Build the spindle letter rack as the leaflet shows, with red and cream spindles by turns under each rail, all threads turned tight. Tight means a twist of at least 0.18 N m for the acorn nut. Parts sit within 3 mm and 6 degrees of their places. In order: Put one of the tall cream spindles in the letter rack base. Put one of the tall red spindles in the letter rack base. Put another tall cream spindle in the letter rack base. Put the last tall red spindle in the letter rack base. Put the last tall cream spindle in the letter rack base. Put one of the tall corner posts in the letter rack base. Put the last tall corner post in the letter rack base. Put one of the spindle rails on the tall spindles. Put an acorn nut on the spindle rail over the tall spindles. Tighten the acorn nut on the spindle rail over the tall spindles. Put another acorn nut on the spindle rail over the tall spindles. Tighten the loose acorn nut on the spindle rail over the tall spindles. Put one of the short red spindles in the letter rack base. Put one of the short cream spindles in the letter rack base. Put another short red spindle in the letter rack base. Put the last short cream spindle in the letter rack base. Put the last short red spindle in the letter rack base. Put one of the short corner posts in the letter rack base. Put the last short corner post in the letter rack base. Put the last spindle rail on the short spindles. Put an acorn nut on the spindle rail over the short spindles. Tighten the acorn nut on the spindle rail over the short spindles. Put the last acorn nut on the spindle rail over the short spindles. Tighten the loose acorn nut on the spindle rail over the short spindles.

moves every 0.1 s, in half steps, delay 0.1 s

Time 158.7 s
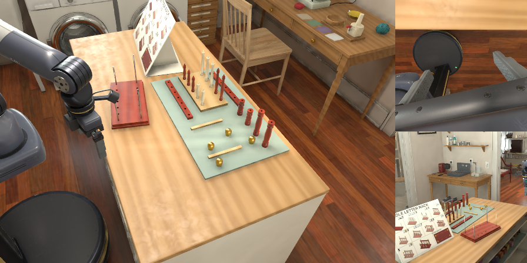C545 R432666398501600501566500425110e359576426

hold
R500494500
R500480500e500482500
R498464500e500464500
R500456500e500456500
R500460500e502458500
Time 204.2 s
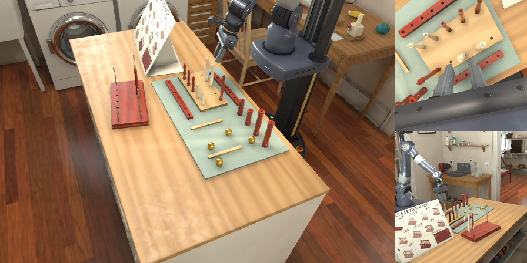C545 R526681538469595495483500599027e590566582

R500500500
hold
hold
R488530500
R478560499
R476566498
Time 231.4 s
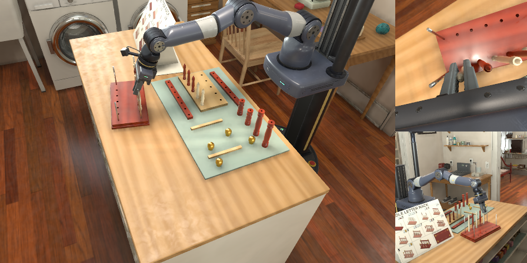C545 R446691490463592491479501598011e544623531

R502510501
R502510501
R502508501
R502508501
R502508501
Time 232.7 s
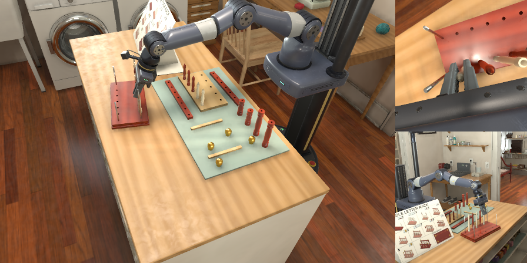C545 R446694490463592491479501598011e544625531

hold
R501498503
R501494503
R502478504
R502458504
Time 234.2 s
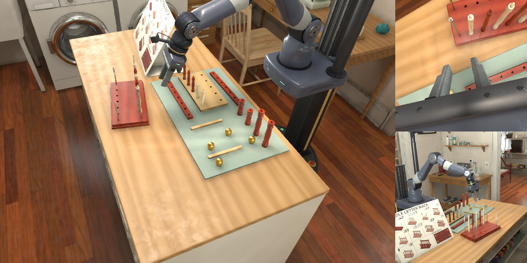C545 R479675486461592489473500596036e568588534

R603508486
R600508487500496500500
R600508484500494500500
R600508484500494500500
R601508485500496500500
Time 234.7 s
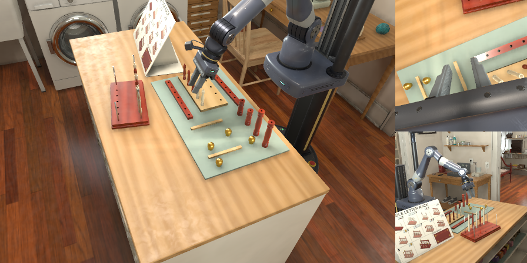C545 R504677481461591487469500595036e581579535

R601508485500496500500
R600508484500496500500
R600508484499496502500
R601508485499494502500
R601508485500494500500
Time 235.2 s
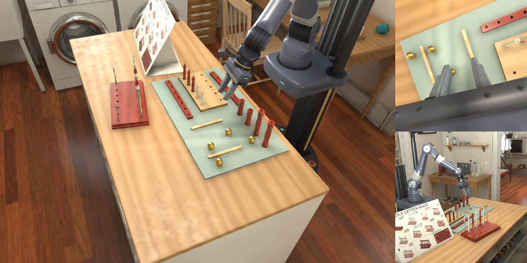C545 R535680475460590485464500593036e598572536

R600508484500496500500
R602508484498496499500
R600508484498494499500
R594508486500494500500
R573516487500496500500
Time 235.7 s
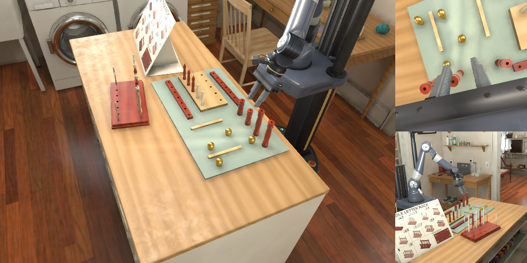C545 R560682470460590483460500592036e607570536

R546520490
R519512495
hold
R501500503
hold
hold
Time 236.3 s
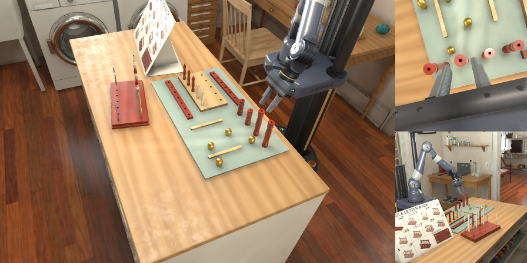C545 R569686468461590482459500591036e610570533

R490520497
R481542493
R479546492
R484534495499498502500
R492518498
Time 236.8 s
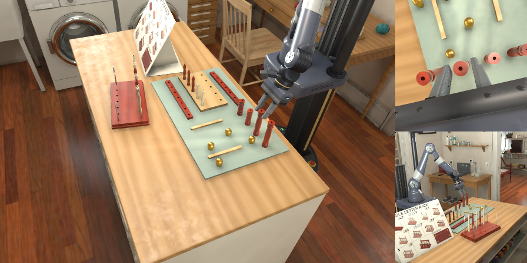C545 R565694466461590483459500591036e607574527

R497504501
hold
R501498503500500500464
hold
hold
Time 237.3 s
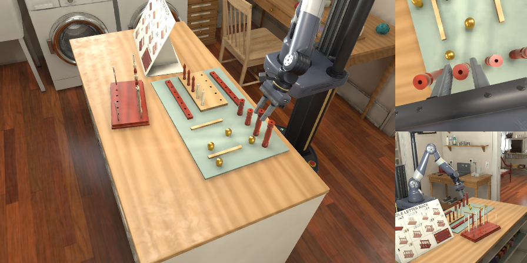C545 R565695466460590482458500591029e606575525

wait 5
R498498503
hold
hold
R501480503
R501462503
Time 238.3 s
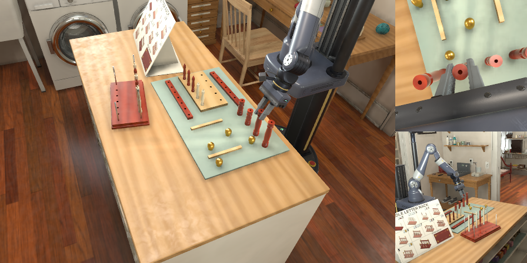C545 R565695466460590482458500591023e606574526

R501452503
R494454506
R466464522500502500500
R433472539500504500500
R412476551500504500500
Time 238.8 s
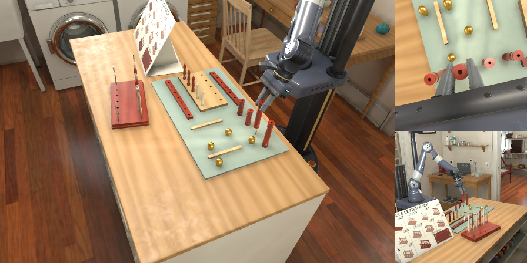C545 R560684469460590482459500591023e606570535

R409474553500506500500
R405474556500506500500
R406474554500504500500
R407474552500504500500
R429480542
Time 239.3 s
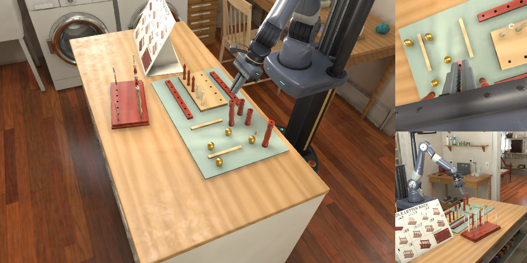C545 R537678482460590483463500593002e600569542

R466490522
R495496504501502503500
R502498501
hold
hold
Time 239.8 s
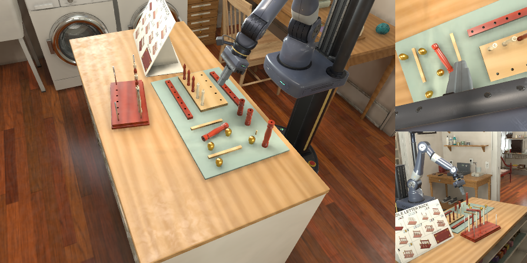C545 R527675488459590484464500593000e598569544

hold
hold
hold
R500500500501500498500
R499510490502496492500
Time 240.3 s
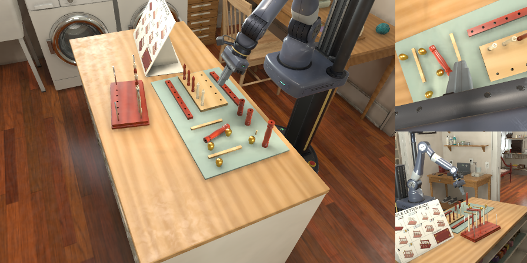C545 R527675488459590485464500593000e598569544

R496522479505492484536
R495532469511490477500
R496536463513488473500
R495540460514486471500
R494540462514488471500
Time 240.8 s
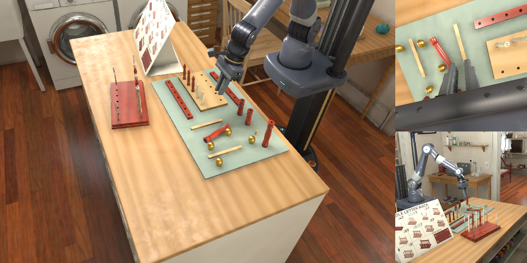C545 R526683480478597490456500590023e586577533

R494538462514488471500
R494538462517486471500
R493538461519486472500
R493536464518488473500
R493536464518488473500
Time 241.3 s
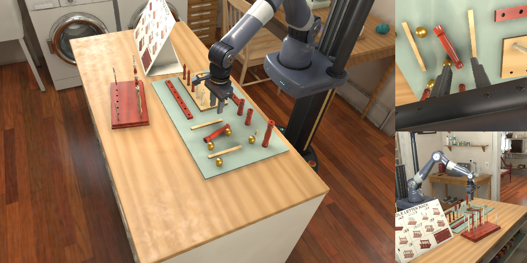C545 R524693470504600503446499584036e574592520

R493538464518488473500
R498542471520488474500
R503544483519488476500
R509542496516490481500
R512536507513492486500
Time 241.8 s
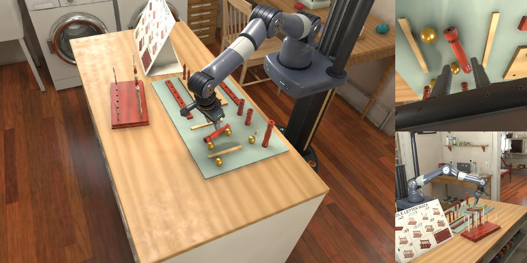C545 R523705461527593523436500577036e563623506

R509520508
hold
R501496503500500500500
R501498503
hold
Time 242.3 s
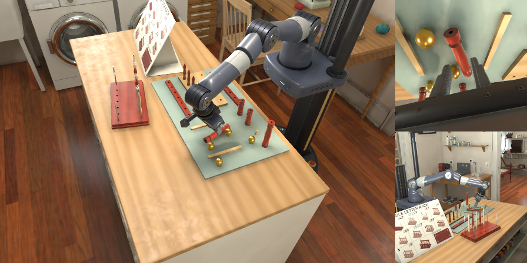C545 R525710461532590529433500575036e562632503

hold
R501500503
R500504504
R503508506
R505508507
R504506505
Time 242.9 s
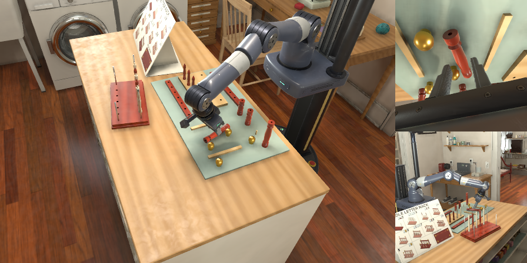C545 R525711462532590529433500575036e562632504

R504508505
R506508506
R504508505
R504508505
R505508507
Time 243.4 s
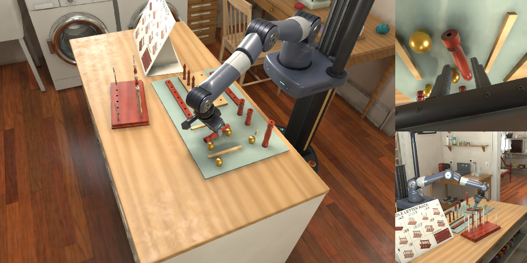C545 R526714463532590529433500575036e562631504

R503508506
R504508505
R504508505
R504508505
R505508507
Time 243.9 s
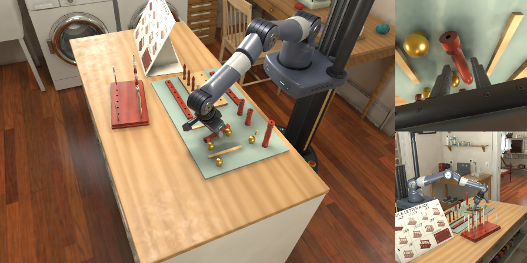C545 R527717464532590529433500575036e562631504

R505508507
R504508505
R502506504
R502502504
hold
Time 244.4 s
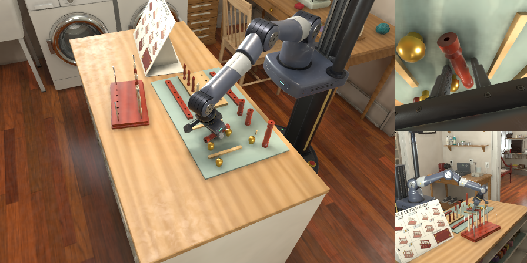C545 R528719464532590529434500575036e562631504

hold
R502500504500500500464
hold
hold
hold
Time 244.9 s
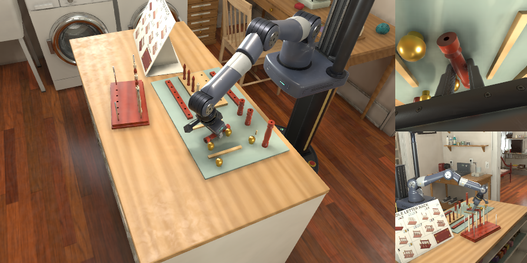C545 R528719464532590529434500575023e562630504

hold
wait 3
R501482503
R501464503
R501452503
R501450503499502502500
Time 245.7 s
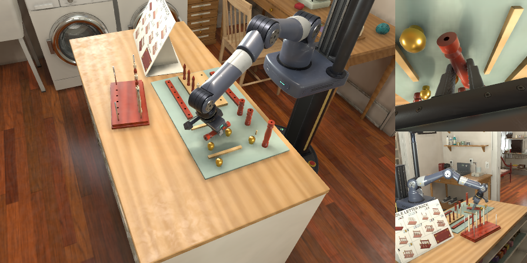C545 R528713465532590529434500575022e563627505

R497450501493508508500
R491450499486516515500
R480450502483520520500
R467452504482522522500
R458458505484522523500
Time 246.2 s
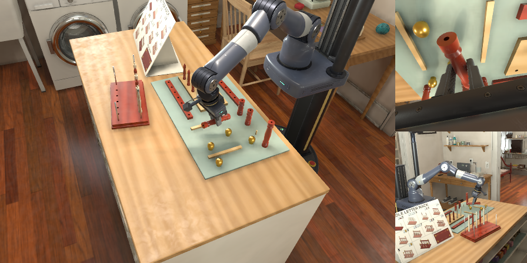C545 R525701464524596516443500582022e565613510

R452464507485522526500
R448468509485522526500
R446470510486522524500
R444468509487524527500
R447468511490524529500
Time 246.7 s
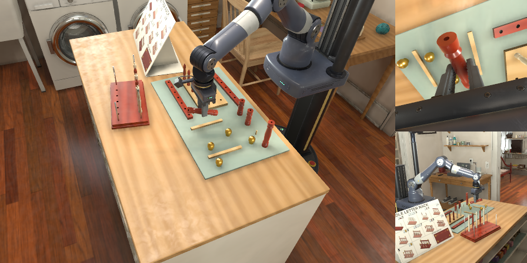C545 R510692466502600500463500593022e567601518

R447468511491522527500
R445468512491522527500
R445468512493522528500
R446466513494522529500
R446466513496522530500
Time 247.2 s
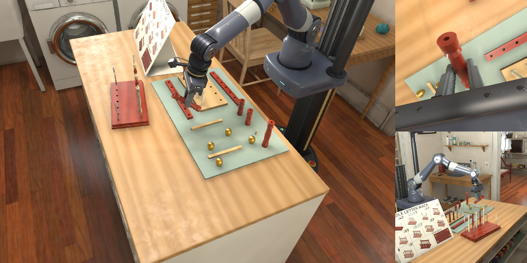C545 R495684469475597496484500599022e569595523

R445466514496524530500
R447466515497522528500
R447464515500522528500
R446464517502524529500
R446464517501524531500
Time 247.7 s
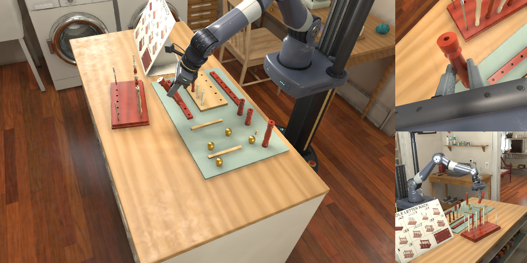C545 R479675473450587503506500600022e570594523

R449464516503522530500
R450464517506522529500
R449464516506522529500
R448464518506522529500
R450464517507522527500
